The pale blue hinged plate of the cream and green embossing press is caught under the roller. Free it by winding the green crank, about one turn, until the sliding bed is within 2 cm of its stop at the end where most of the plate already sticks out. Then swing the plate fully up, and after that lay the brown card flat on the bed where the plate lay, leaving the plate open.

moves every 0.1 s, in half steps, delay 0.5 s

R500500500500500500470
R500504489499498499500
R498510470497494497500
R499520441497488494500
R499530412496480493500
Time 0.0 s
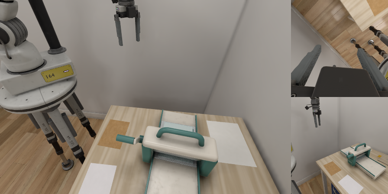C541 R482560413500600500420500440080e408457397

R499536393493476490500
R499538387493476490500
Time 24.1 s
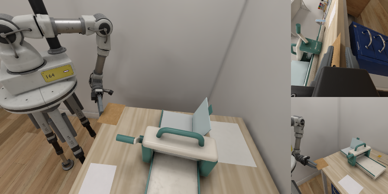C541 R442640376531519407467594508025e447546436

hold
hold
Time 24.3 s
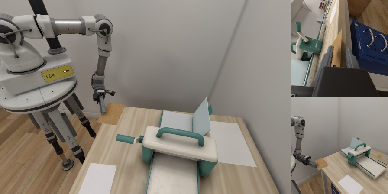C541 R444641375531518407466594507025e447547435

R497506500
hold
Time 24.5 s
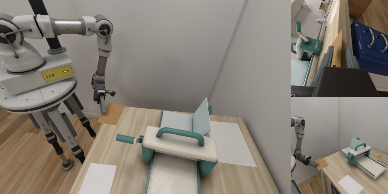C541 R444641375531518407466594507025e447547435

R497504500
R500502500506500506500
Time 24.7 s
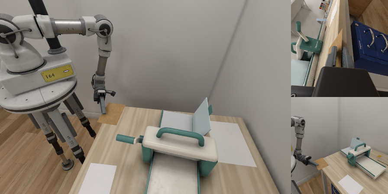C541 R444641375531518407467594507007e447547435

R500498500
R503488500
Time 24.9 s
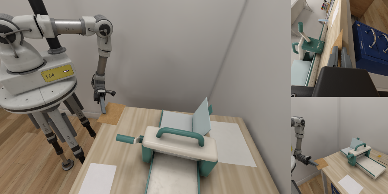C541 R444640375532516407468595505005e447547436

R504478499
R504468499
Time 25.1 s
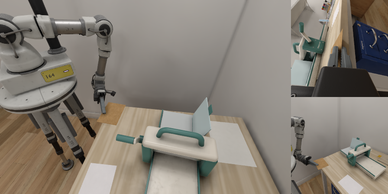C541 R444640375532515406469595505005e447548436

R504460499
R501460499
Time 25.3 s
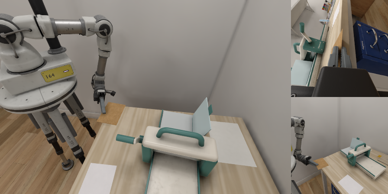C541 R444639375532515407469595504004e447547436

R501464499
R500480500
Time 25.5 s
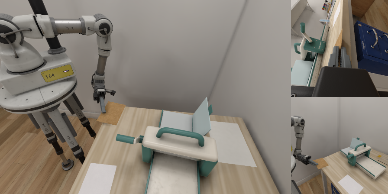C541 R445638375532515407469595505003e447546436

hold
R500498500
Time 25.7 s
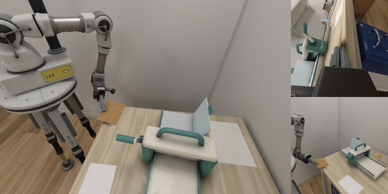C541 R445635375532516407469595505000e447542435

hold
hold
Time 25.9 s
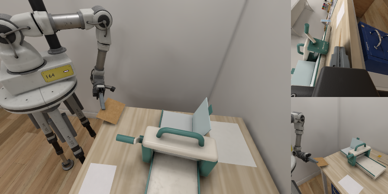C541 R445630375532518407467594507000e448537435

R515494493
R534488483
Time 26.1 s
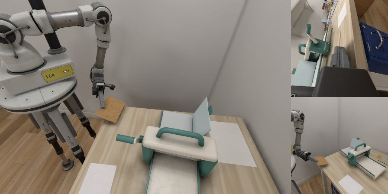C541 R446628375532518407466594507000e448534434

R562480468500502503500
R583474458500502506500
R597466452501502507500
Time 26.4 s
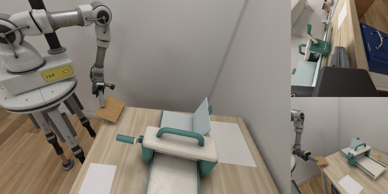C541 R445628375532518407466594507000e448534434

R598466451503502506500
R598466451501502504500
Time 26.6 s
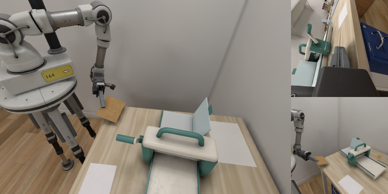C541 R447627374532518407466594507000e448533434

R601470451501502504500
R606476455
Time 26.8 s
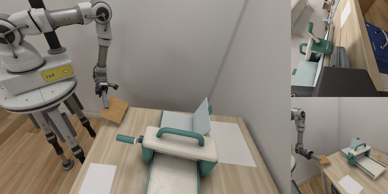C541 R453625371531519407465594507000e450531431

R607482459500500503500
R608490463
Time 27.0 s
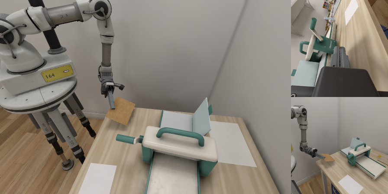C541 R463622366530520407463593508000e451526426

R610494468
R611498469501500501500
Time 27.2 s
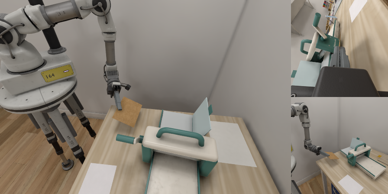C541 R472619362528521406462592509000e453521420

R613500470
R610504470
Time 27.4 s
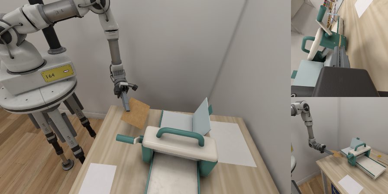C541 R482617357527521406461592510000e454518416

R604506471
R586512472
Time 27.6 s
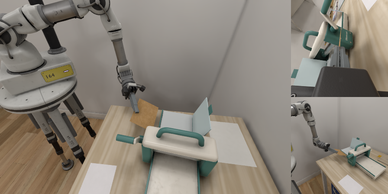C541 R493616354527521406461591509000e455519412

R568516474
R544522481
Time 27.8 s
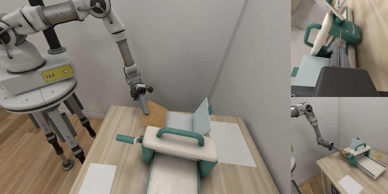C541 R503615351527522406460591510000e456521409

R524520490
R508514497
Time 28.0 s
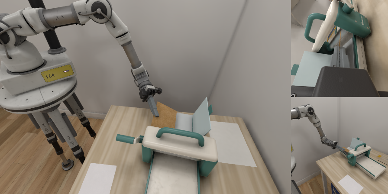C541 R514616348526522406460591510000e457525405

R504506499
hold
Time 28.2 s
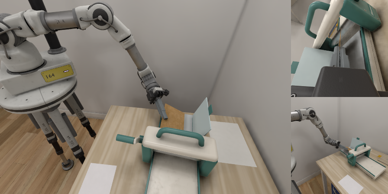C541 R522617345526522406460591510000e458530403

hold
hold
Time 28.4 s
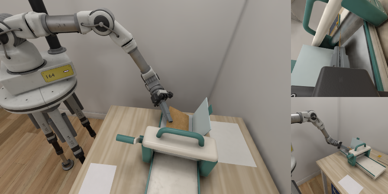C541 R526619343526522406460591510000e459535401

R499500501500500500512
hold
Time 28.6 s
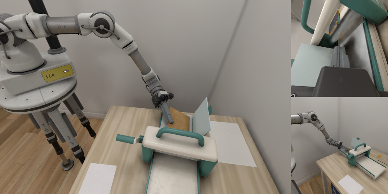C541 R527620343527522406460591510000e459537400

R500500500
hold
R497504500
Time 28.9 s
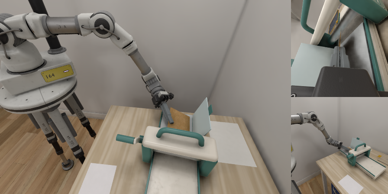C541 R527620343527522406460591510000e459537400

R489512503
R480518506
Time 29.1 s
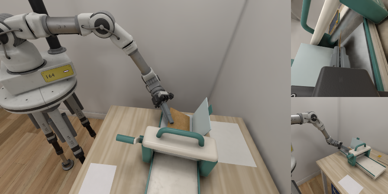C541 R527620343527522406460591510008e459537400

R473522507
R468516507e497496517
R461508509
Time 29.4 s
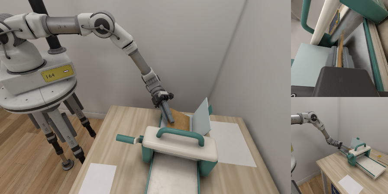C541 R527620343527522406460591510012e459537400

R452492512
R444478512
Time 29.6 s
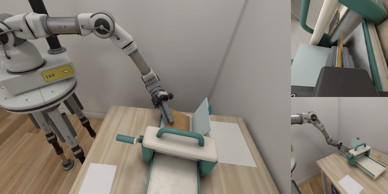C541 R526621343527522406460591510012e459537400

R438460515500500500518
R437442516
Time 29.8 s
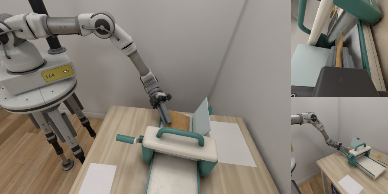C541 R524623344527522406460591510012e459537401

R442430513500502500528
R453424510
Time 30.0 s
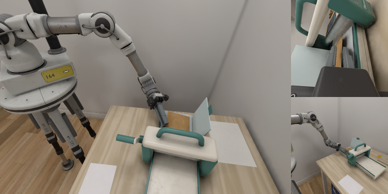C541 R520624345527522406460591510012e459536403

R468432507
R479448504
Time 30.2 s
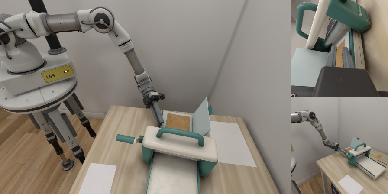C541 R515622346527522406460591510012e458532404

R487470502
R496486501
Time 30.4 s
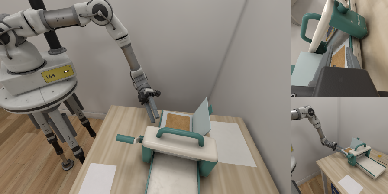C541 R509617347528522407460591510030e457525406

hold
hold
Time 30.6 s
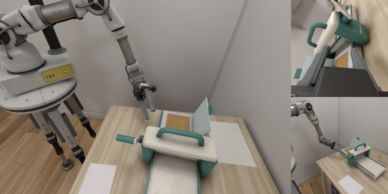C541 R504610348527522406460591510050e455516407

hold
hold
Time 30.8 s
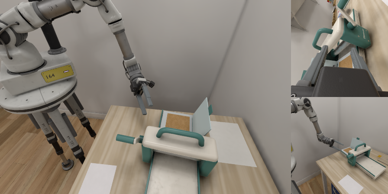C541 R501604349527522406460591510050e453511407

hold
hold
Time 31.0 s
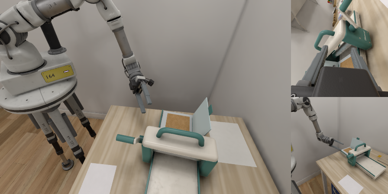C541 R501603349527522406460591510050e453509407

hold
hold
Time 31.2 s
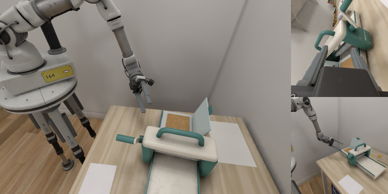C541 R501603349527522406460591510050e453509407

hold
hold
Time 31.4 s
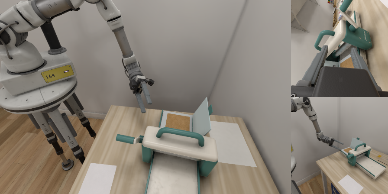C541 R501603349527522406460591510050e453509407

hold
hold
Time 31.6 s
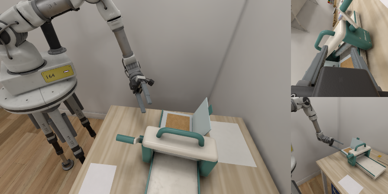C541 R501603349527522406460591510050e453509407

hold
hold
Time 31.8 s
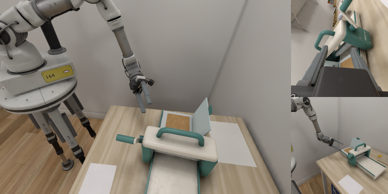C541 R501603349527522406460591510050e453509407

done
